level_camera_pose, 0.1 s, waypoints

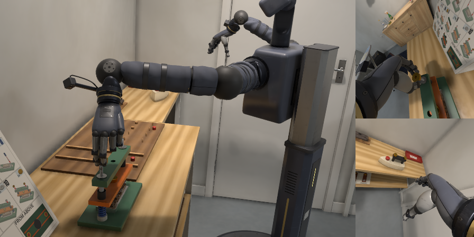R 239 341 2043, 0 100 0, -77 0 63, 96, tips 15 -12 123, 21 106 124, 4 106 125, -13 107 122, -28 104 102. L -167 424 867, 0 100 0, -10 0 100, 21, tips 15 -28 124, 24 -63 125, 7 -64 125, -10 -43 56, -22 -42 51. Base. Camera 621, 2 33 94, 100 -6 0
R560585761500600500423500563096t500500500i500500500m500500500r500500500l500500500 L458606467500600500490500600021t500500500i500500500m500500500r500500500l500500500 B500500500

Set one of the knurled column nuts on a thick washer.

R560585761500600500423500564096 L458607467500600500490500600006t502480494i498510497m499510496r500501501l501501501
